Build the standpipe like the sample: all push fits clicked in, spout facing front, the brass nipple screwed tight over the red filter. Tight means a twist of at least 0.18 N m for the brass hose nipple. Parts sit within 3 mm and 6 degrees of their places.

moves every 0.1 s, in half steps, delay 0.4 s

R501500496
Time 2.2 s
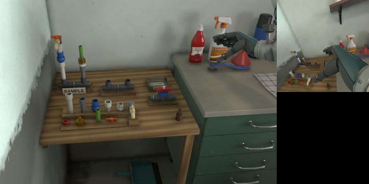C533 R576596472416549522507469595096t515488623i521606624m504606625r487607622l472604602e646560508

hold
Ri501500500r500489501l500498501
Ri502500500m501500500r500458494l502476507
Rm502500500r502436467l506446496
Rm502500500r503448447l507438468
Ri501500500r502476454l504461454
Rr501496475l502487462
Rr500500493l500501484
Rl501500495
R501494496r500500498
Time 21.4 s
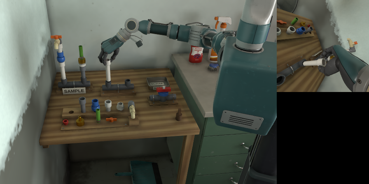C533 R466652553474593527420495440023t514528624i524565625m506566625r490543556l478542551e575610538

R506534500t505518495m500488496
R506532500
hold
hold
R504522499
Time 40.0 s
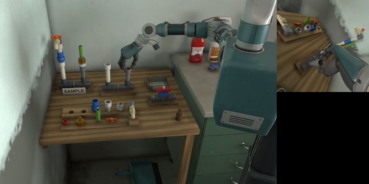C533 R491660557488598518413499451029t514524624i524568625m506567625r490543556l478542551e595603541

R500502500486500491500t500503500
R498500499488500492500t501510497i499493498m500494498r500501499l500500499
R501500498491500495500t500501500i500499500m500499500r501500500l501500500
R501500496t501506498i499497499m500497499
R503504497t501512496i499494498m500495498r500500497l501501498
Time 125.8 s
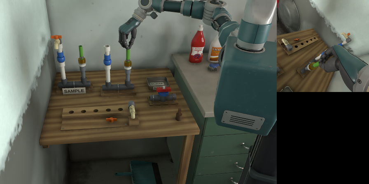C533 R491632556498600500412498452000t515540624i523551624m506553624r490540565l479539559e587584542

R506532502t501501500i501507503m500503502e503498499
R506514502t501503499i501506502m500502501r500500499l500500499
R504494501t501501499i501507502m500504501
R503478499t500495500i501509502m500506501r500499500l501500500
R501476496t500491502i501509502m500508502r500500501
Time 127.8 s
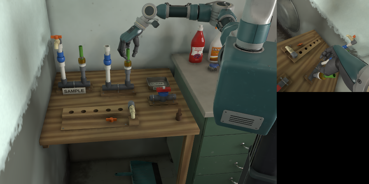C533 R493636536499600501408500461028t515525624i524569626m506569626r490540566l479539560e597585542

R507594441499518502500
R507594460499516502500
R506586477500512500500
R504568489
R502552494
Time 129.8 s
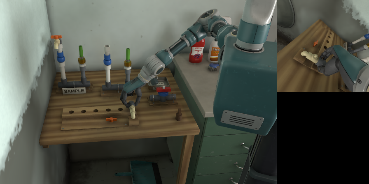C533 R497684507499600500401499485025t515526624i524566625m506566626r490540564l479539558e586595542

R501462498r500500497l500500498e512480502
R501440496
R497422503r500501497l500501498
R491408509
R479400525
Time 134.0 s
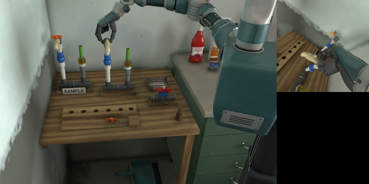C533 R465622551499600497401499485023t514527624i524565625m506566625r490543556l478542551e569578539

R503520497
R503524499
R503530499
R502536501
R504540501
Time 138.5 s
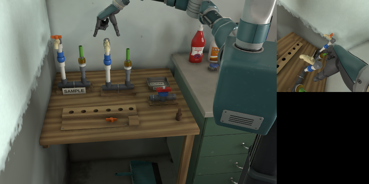C533 R465614551499600497401499487068t515490624i517602625m506544579r490540566l479539560e569575538

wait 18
R503494497t500502501i500498501
R502480494i500499501
R503464491t500505502i500498501
R504460468502502501500t500507502i500498501m500500499
R509472442504502499500t500514503i500490503m500500497r500500498l500500498e515486501
R514504420t500503500i500496501m500500499r501500500l500499500e524492504
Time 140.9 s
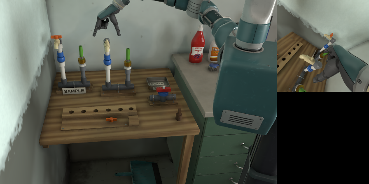C533 R465614551499600497401499487071t515488623i515604624m506544575r490540566l479539560e569575538

R516536408504502499500t500503499i500494500m500500501r500500501e530502506
R517558404506502500500t500501499i500496499r500500501l500500501e527510507
R516562402506502502500t500506501i500496501m500500499r500500498l500501499e515510505
R516564402506502502500t499500500i500508498m501500500r500500499l500501500e508506503
R515564404506502500500t500504499i500503498r500500501e497508501
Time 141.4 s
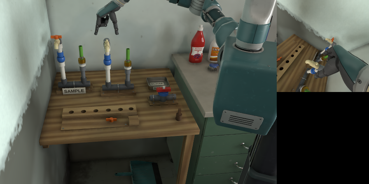C533 R467609540499600499401499488055t515499626i515595627m506544573r490540565l479539559e572572538

R514566408506502500500t500506499i500496498m500500501r500500501e487510500
R513574411506502500500t500508499e480508497
R513580418506502500500t500503500i500491500
R512586426508502501500t500503500i500495500
R511590434508502501500t500501500i500499500
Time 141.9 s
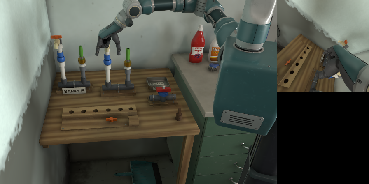C533 R470625516498600505401499490052t515503625i515595626m507544574r490540566l479539560e575573539

R511596442506502500500t500511500i500491500m500500498r500500499l500500499
R510600451506502502500t500501500i500498500m500499500r499500500l500499500
R508604458506502502500t500507500i500492500e453544489
R506606468506502502500t500496500i500503500m500500501r500500501e456548487
R504606476506502502500e460552489
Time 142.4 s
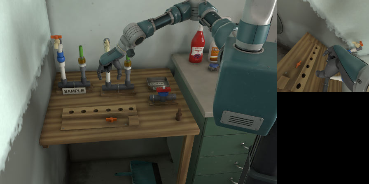C533 R473646498498599511400499491041t515509624i515586626m506544574r490540566l479540560e568577538

R505598485506502502500
R503584491
R502564494
R501548496502500501500
R501524498
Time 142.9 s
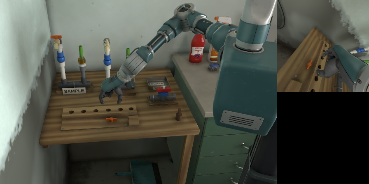C533 R474673490498599515400499493037t515511625i515583626m506543574r490540566l478539560e557588536

hold
R501498498
hold
hold
R501510498
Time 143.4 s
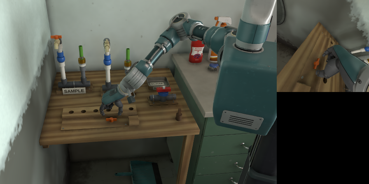C533 R474686489498599517400499493038t515510625i515584626m506544574r490540566l478539560e553597533

R501522498
R501532498501500498500
R501532498t500503500i500498500e488514492
R501526498t500505500i500496500
R503520497
R503510497t500504500i500496500
Rt500503500i500495500
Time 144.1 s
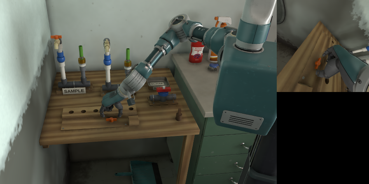C533 R474690489498599516400499494038t515510625i515584626m506544574r490540566l478539560e552600533

Rt500503500i500495500
R501500498t500499500i500499500
Rt500505499i500494499m500500499r500500499l501501499
Rt500511498i501489498m500500497r500500497l501500497
Rt501515498i502486498
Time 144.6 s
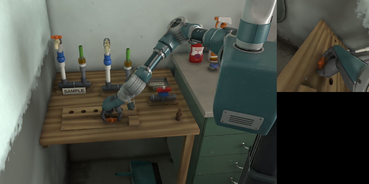C533 R474694489498599517400499493030t515516625i515578626m506544574r490540566l478539560e551602532

Rt501514498m500500497r500500497l501500497
Rt501515498i502485498m500500497r500500497l501500497
Rm500500497r500500497
Rm500500497r500500497l500500498
R501494498m500500497r500500497l500500498
R501480498
R501460498m500500497r500501497l500501498
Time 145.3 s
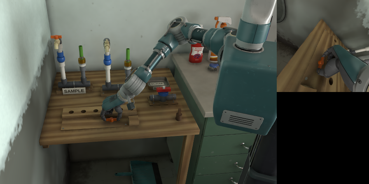C533 R474694489498599517400499494028t515517624i516577625m506544570r490540562l479539555e551602532

R501438498
R502420501e518450515
R501402504500498500500m500501498r499501499l500501499e519438513
R499392508
R497386514
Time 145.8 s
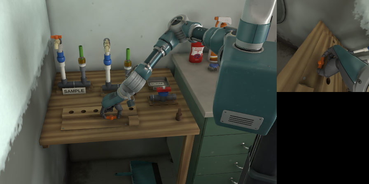C533 R474689489498599517400499493028t515517624i516577626m506544565r491540558l479540552e552600533

R497386520500498500500r500502499l500501499e535440509
R496386526
R496390532501498498500
R495392540501498498500
R492396548500496500500
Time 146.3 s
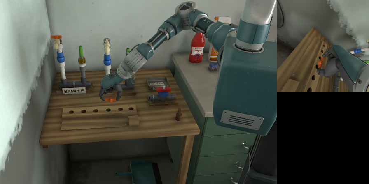C533 R474664492498599517400499492029t515517624i516577626m506545563r490541557l478541551e557586536

R492400556e540470505
R491408565500498500500e537474504
R489412572500498500500e529478501
R489418578501496498500t502515497i501485497
R487422582
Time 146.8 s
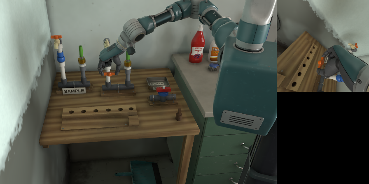C533 R472637503497599517401499490029t515517624i516577626m506545563r490543556l478542550e568574538

R487424584502498501500
R489426585502498501500
R490440581
R491464573
R493496553
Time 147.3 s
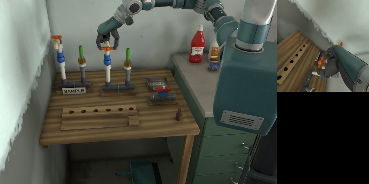C533 R469616522498599517401500488029t516517624i515576625m506545563r490543556l478542550e574569538

R497522528e497506501
R499530508
hold
hold
hold
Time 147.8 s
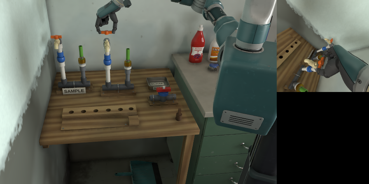C533 R467607540497598517401500487029t516517624i515576625m506545563r490543556l478542550e573569538

R502506494506498500500t501518497i502483497
R503514492509498497500t501523495i502478495
R503518492509500497500t501524495
R502518494t501525495i502477495
R503518497
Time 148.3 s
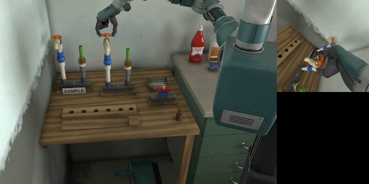C533 R466610541497598518401500487029t516517624i515576625m506545563r490543556l478542550e574569538

R503516499
hold
R501502496
hold
hold
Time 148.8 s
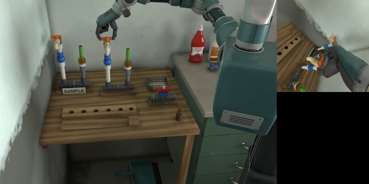C533 R467615541499597523401502487028t516518624i515577625m506545563r490543556l478542550e573570538

hold
R501506496500498500500
R503514497
R503518499
R503522499
R503522499
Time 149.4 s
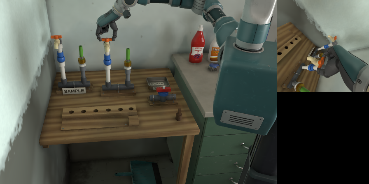C533 R467616541498597523401501487028t516518624i515577625m506545563r490543556l478542550e573571539

hold
R502520501
hold
hold
R502512501
